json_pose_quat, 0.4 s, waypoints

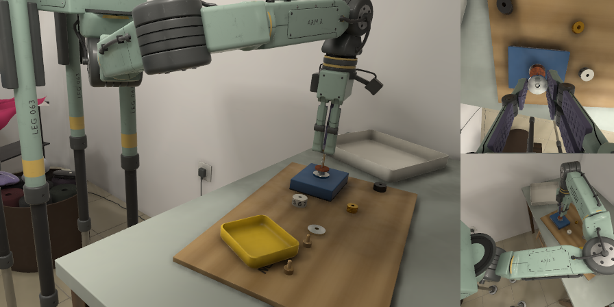R 664 184 111, 0 0 -100, 14 -99 0, 28. Base. Camera 917 -552 348, -52 78 -35, 82 58 7
{"arm": {"position": [0.664, 0.184, 0.111], "rotation": [0.000, 0.997, 0.071, 0.000], "gripper": 0.028}, "base": [0.000, 0.000, 0.000]}

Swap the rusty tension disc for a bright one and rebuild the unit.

{"arm": {"position": [0.702, 0.189, 0.131], "gripper": 0.017}}
